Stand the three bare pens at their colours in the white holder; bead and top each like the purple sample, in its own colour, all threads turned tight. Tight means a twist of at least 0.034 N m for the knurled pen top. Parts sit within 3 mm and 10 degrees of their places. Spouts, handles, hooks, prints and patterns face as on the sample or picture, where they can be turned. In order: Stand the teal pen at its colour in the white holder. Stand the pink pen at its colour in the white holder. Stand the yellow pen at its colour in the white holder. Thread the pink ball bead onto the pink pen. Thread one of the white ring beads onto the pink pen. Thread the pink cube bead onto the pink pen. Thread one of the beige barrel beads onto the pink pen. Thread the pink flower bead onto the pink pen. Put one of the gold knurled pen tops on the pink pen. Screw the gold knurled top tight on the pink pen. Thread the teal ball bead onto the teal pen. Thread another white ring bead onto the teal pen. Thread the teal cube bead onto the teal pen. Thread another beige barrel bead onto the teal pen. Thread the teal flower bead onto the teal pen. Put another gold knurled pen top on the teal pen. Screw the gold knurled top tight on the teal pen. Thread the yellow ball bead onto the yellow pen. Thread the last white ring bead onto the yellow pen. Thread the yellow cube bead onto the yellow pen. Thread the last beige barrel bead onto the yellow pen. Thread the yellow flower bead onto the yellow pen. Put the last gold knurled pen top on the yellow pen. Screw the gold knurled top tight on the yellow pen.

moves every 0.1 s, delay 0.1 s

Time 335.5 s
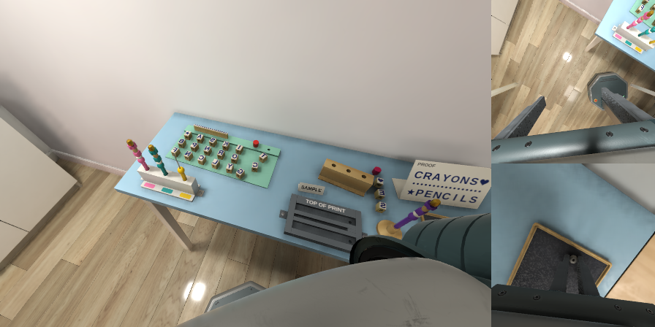C553 R724661272500600500509500400017e655572228 L360568277500600500593500535128e336536204

hold
R500499499500500500495
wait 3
R499489499
R498476500
R490459506
R479447513501499500500e498470479
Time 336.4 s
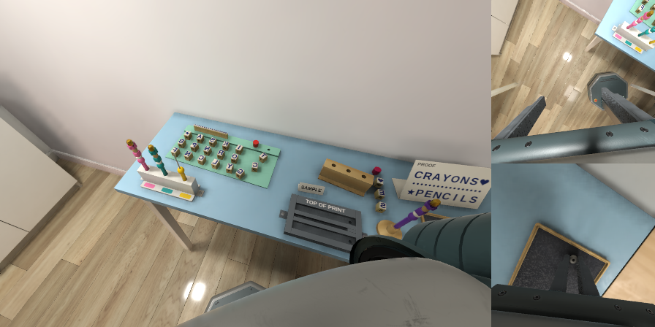C553 R723655273500600500509500400017e655568226 L360568277500600500593500535128e335536204

R464442523501497500500e497469477
R452441531500495501500e495468478
R443443537500493501500e496471483
R439445539500491501500e497473488
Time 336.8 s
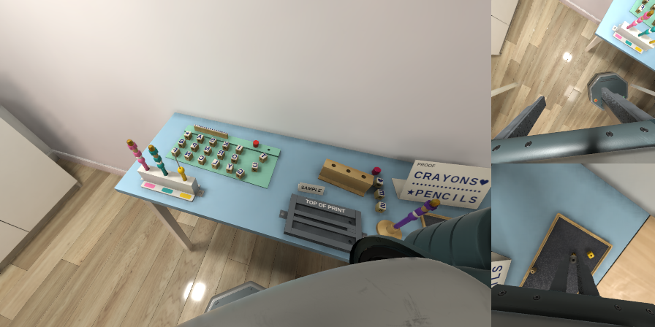C553 R710636282501600500514500401017e654558219 L360568277500600500593500535128e336536205

R437446540500490501500e499474494
R437446539500489501500e500475501
R436448540500489502500e503479508
R435451540500488502500e505481514
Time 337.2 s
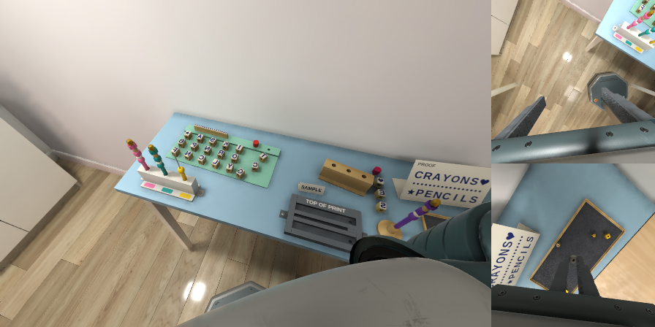C553 R690618295501600500525499403017e654549218 L360568277500600500593500535128e336536204

R432456541500488502500e506485517
R429462541500488501500e508488524
R425468542500489501500
R423475542500489501500
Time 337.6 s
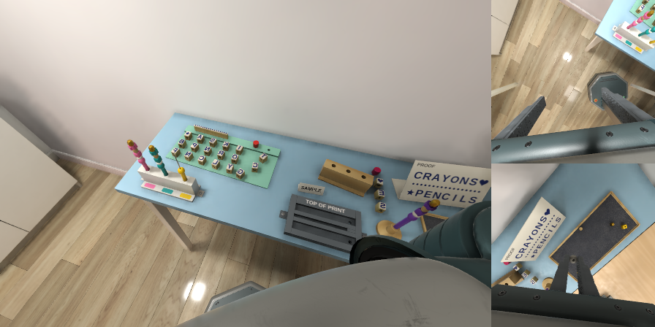C553 R667606308501600500538499407017e656545224 L360569277500600500593500535128e336536204

R421482541500489501500e511495542
R419489538500488501500e510499547
R415494530500488501500e509502547 Le500502501
R412497521500489502500e507501549
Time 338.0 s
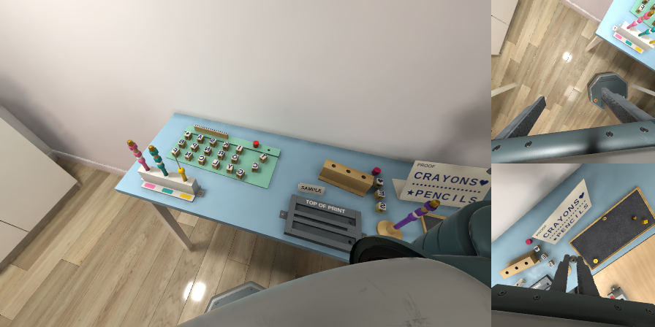C553 R641600321502600499549499413017e659542239 L360568277500600500593500535128e336536204

R409498514501489502500e505502552
R409499511501489502500e504504558
R409500510500488501500e502504570
R409499510500488501500e497507583
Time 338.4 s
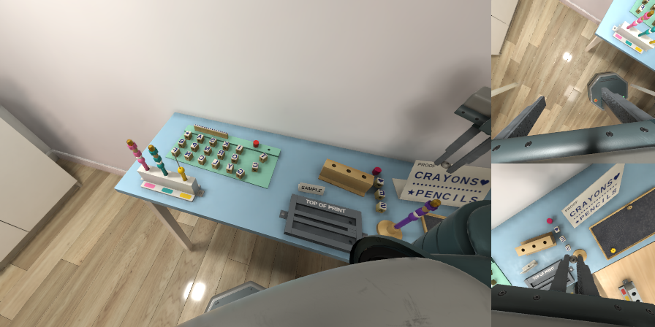C553 R612600325501600500560500420017e661543257 L360568277500600500593500535128e336536204

R409500511500488501500
R409500511500489502500
R409499511499489502500
R413499511499489502500
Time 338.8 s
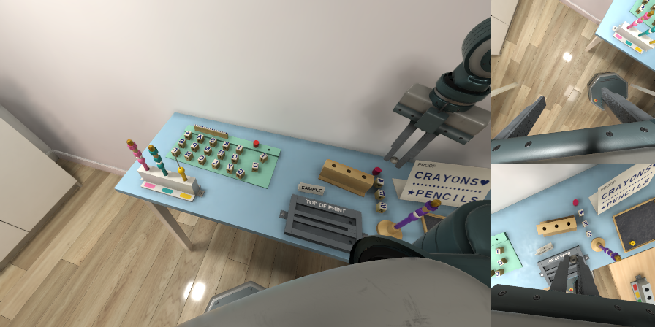C553 R583601328501600500569499428017e656547289 L360568277500600500593500535128e336536204

R437498508
R465499504
hold
hold
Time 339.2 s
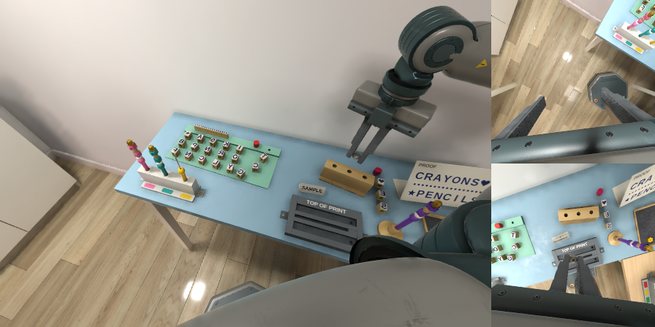C553 R567600330500600499574499433017e648549308 L360568277500600500593500535128e337536203

hold
hold
hold
hold
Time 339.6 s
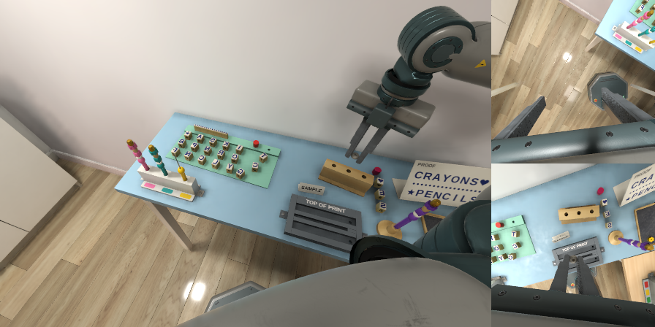C553 R567600331500600499574500433017e647549309 L360568277500600500593500535128e336536204

R500499499
hold
hold
R501499498
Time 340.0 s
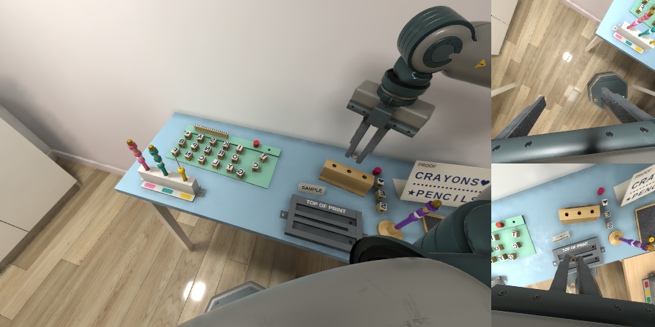C553 R567600330500600499574500433017e647549309 L360568277500600500593500535128e336536203

hold
R501499499
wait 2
R492499502500498500500
R481499507500497500500
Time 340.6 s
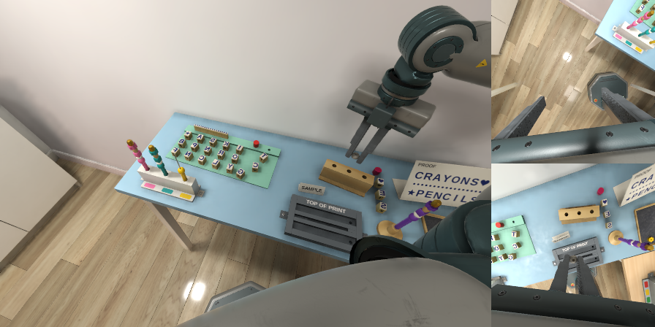C553 R567600330500600499574500433017e647549309 L360568277500600500593500535128e336536203

R465499514500495500500
R452499519500494500500e456505560
R442498521500492500500
R437498520501492500500
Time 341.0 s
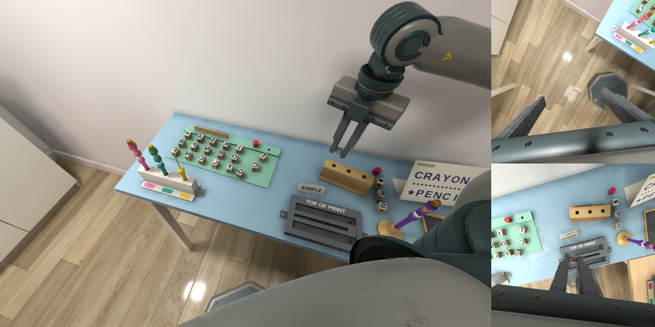C553 R553600336500600499579499438017e635551327 L360568277500600500593500535128e336536204

R434498517501491500500
R433498513501491500500
R432499510501491501500e431501549
R432499506500492501500e432491543
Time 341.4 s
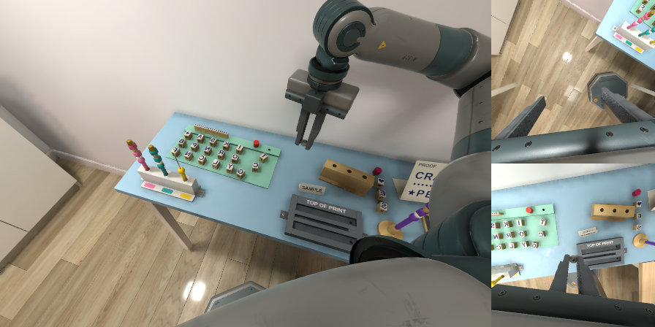C553 R531600341501600499584499446017e613553346 L360568277500600500593500535128e336536203

R431500503500492501500e431488537
R431500500501492501500e429489532
R431500499501491501500
R432500497501491501500e429490523
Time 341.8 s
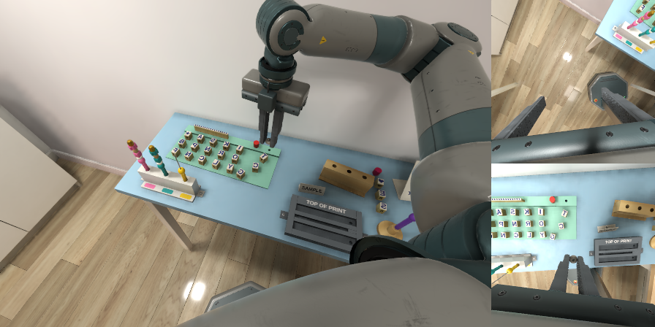C553 R511600342501600499588499453017e595550355 L360568277500600500593500535128e336536203

R432500497500491501500e430484518 Le500499502
R432500497500491501500e429485513
R432502496500491501500e429492509
R432500497501492501500
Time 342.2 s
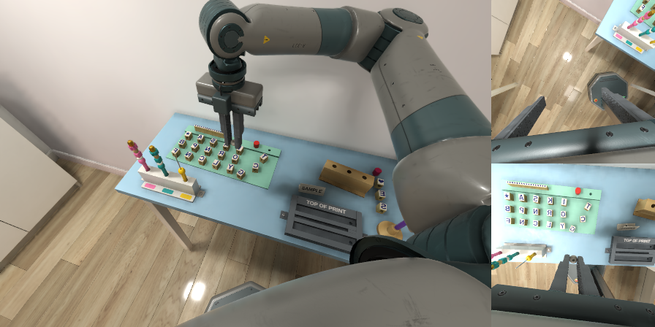C553 R485600341501600499593499464017e566545362 L360568277500600500593500536128e337536203

R432500497501492501500
R433500497501492501500
R435502497500492501500
R440504497500492501500
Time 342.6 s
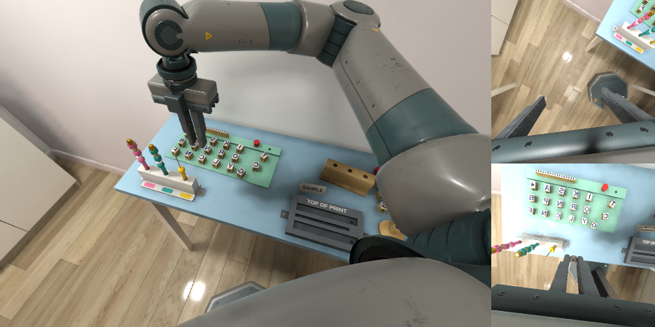C553 R463600340501600500596499473017e544543362 L360567277500600500593500535128e337536203

R453507498501493501500
R468509498501495501500
R484507499
hold
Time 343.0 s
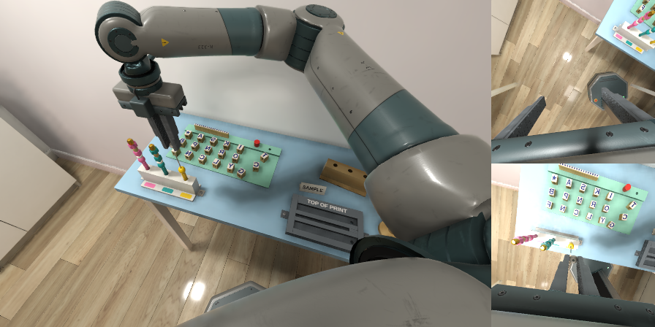C553 R450602339501600500598499479017e533544360 L361567277500600500593500536128e337535204

hold
hold
hold
hold
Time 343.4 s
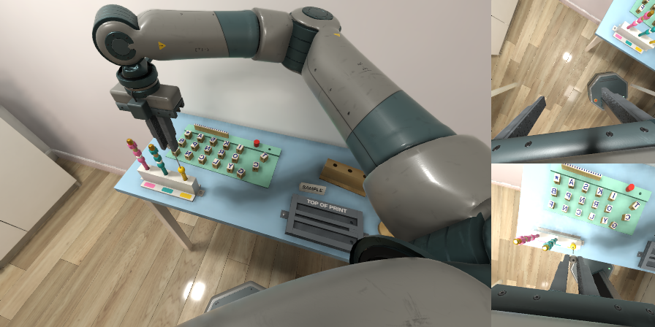C553 R449603340500600500598500479017e531545360 L361567277500600500594500535128e337536203

hold
hold
R503499500
hold
hold
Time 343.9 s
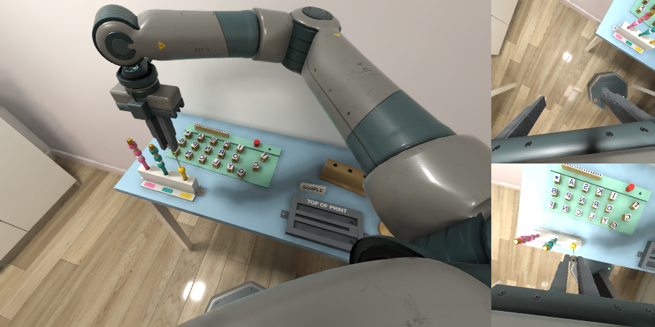C553 R449603340500600500598500479017e531545360 L361567277500600500593500536128e337536203

hold
hold
R501508500
R501516501
R502520501
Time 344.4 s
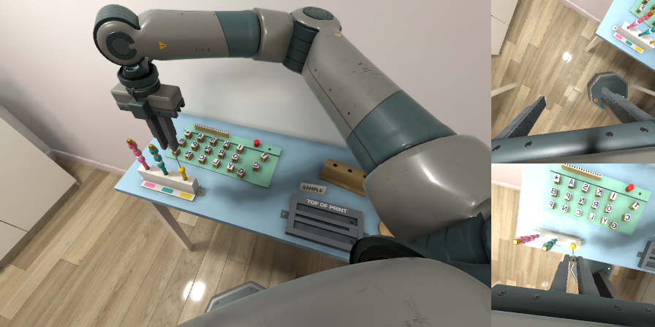C553 R449604340501600500598500479017e531547360 L361567277500600500593500535128e337536204

R502518501
R502513500
R501510499
R501506499
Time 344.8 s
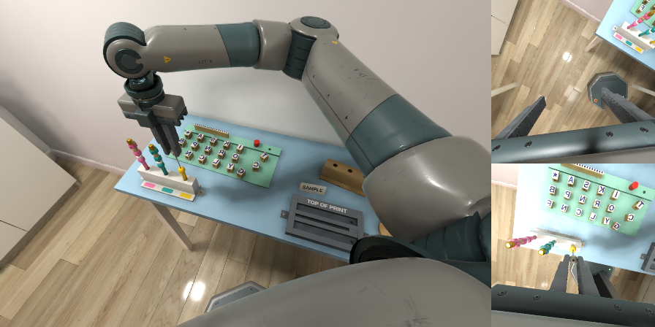C553 R449610340501600500598499479017e532550360 L361567277500600500593500535128e337536203

hold
hold
hold
R502506499
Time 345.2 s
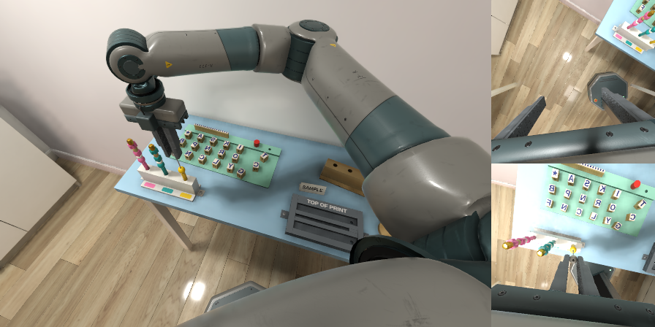C553 R449611340500600500598500479017e532550360 L361567277500600500593500535128e337536203

R502514499
R502522499
R502526500
R501529500
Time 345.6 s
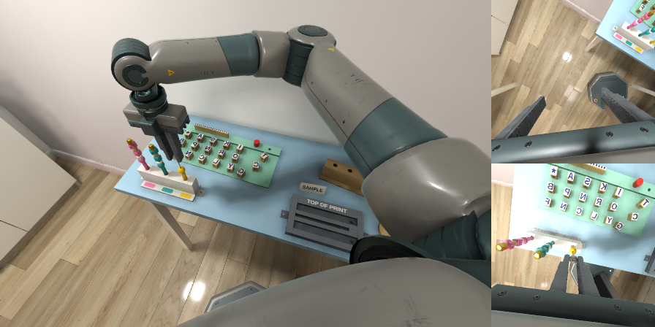C553 R449617340501600500598499479017e532554360 L361567277500600500593500535128e337536203

R501528500
R502524499
R502518499
R502510499
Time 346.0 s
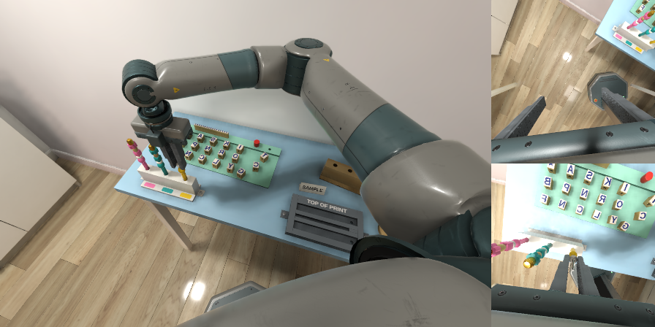C553 R449625340501600500598499479017e532558360 L361567277500600500593500535128e337536203

hold
R501501499
hold
hold
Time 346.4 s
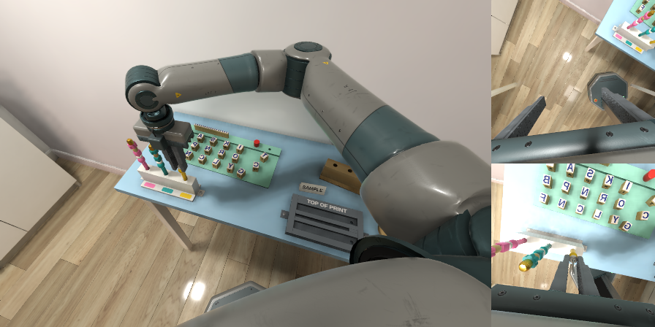C553 R449627340500600500598500479017e532560360 L361567277500600500593500535128e337536203

hold
R502499499500500500511
hold
hold
hold
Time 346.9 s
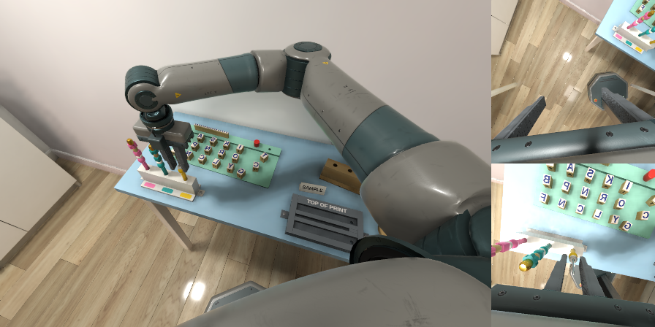C553 R449627340501600500598499479028e532560360 L361567277500600500593500535128e337536203

R501497500
R501489500
R501476499
R501457499
R504442499
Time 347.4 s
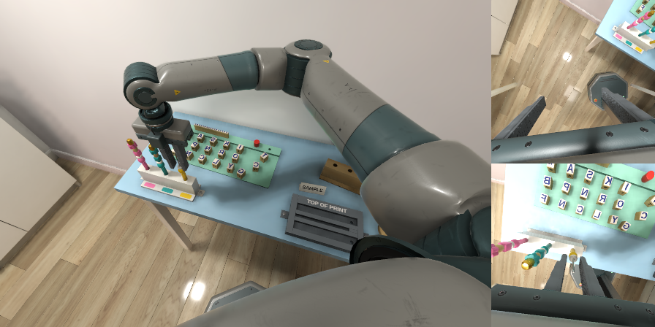C553 R449623340501600500598499479028e532557360 L361567277500600500593500535128e337536203

R521437500500501500500
R541442502500502500500
R565460504500505500500
R580477505500508500500e575488506
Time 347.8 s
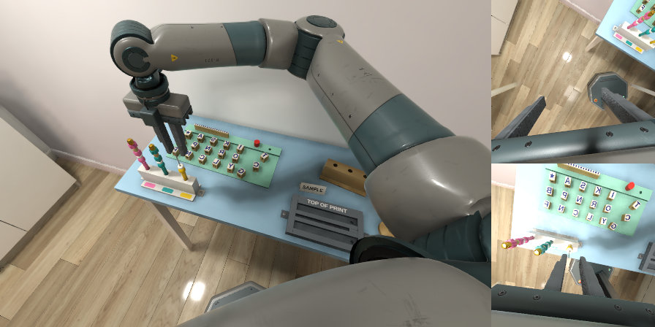C553 R454606341500600500598500478028e537548361 L361568277500600500593500535128e337536204

R589491504499512500500e585497502
R591497504499515500500e589499496
R591501502499517499500
R591501501499518499500
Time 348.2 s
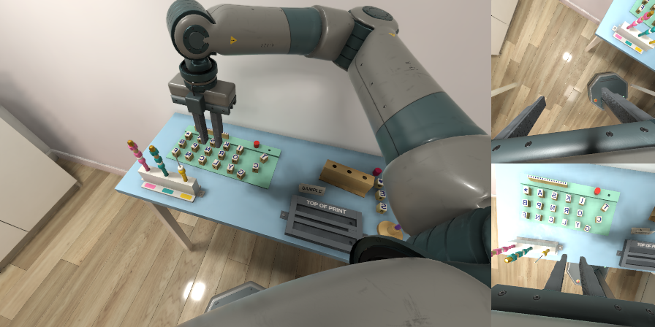C553 R484601343499600500594501465028e570546361 L360569277500600500594500535128e337536203

R591500500500518499500
R592500499500519499500
R593500498500519499500e592502460
R593501497499519499500e592502451
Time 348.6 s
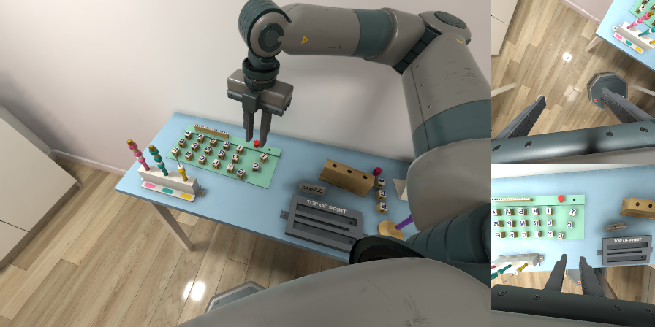C553 R509601344500600501586501449028e593546356 L360568277500600500593500535128e337536203

R592500495499518499500e589501443
R591500492499518500500
R590499490500518500500
R590500488500518499500
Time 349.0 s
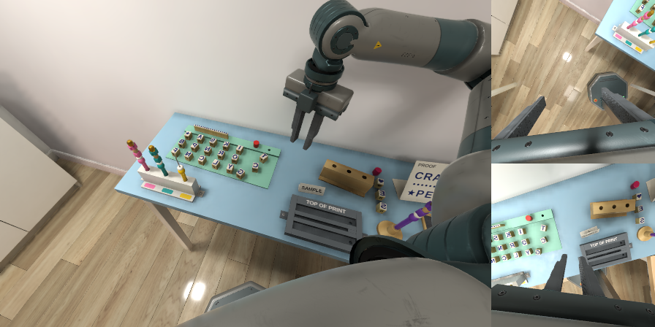C553 R543601343499600500572500430028e630548331 L360568277500600500593500535128e336536203

R590500486500518499500
R589499483500518499500
R588499481500518499500
R587499478500518499500e542503403
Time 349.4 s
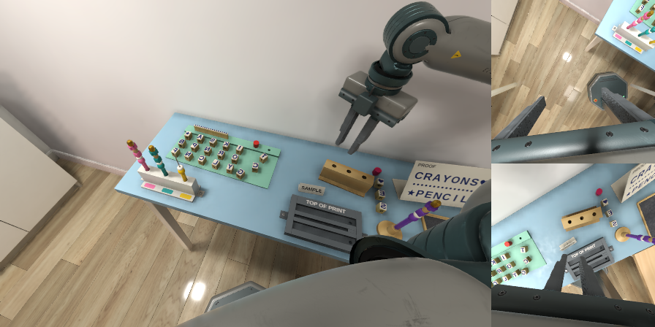C553 R572601339499600500556501417028e651548301 L360568277500600500593500535128e336536203

R587499476500518499500e531503403
R586499473500519499500e523506404
R585499470500518499500e515506407
R584500468500518499500e507498409
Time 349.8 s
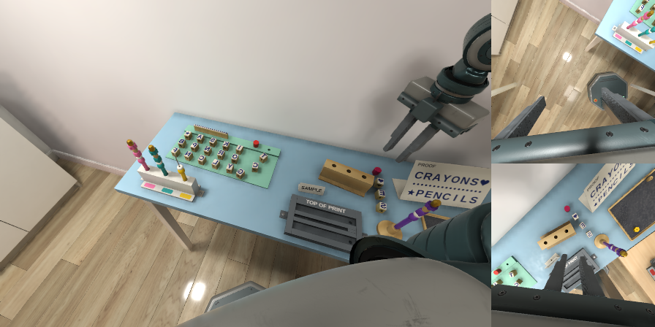C553 R597601333499600500540500408028e659549277 L360568277500600500593500535128e336536204

R583500465500518499500e501492411
R583499463500518499500
R581499461500518499500e490481423
R580500459500518499500e487481430
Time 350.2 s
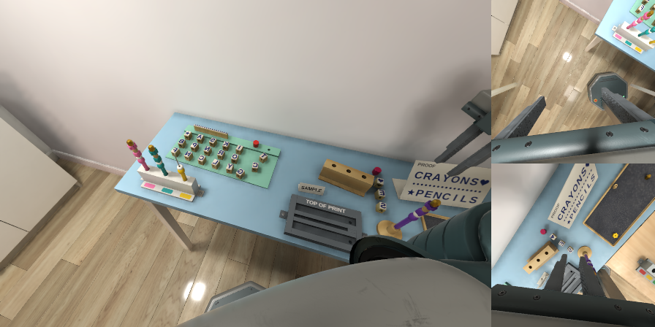C553 R627601321499600500518500402028e660547240 L360568277500600500593500535128e336536204

R579503457500518499500
R578508456500518499500
R577515455500518499500e485502453
R575521454500519499500e486508461
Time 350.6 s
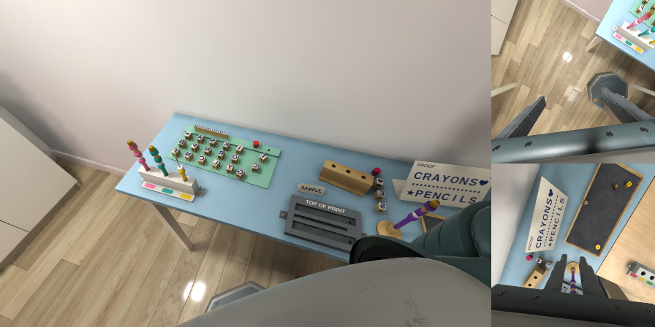C553 R653604308499600500497500400028e655544221 L360569277500600500594500535128e336536204

R572529454500519499500e487513466
R569535455500518499500e489515473
R565541456500518499500e491517480
R563546457500518499500e493520486 Le500502501
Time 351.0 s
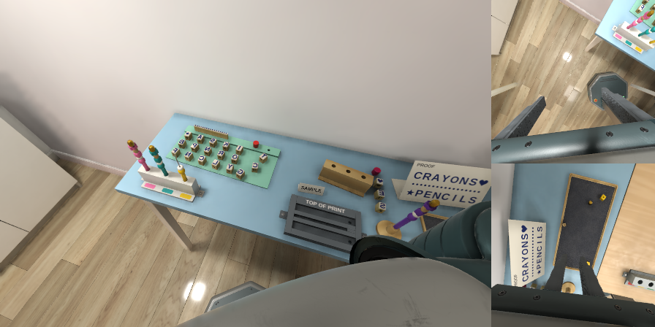C553 R677613293499600500476500403028e651549211 L360569277500600500593500535128e336536204

R561550457500518499500e495522490
R560551458500517499500e498524497
R559554458499515499500e498526500
R557554459499512499500e502528508
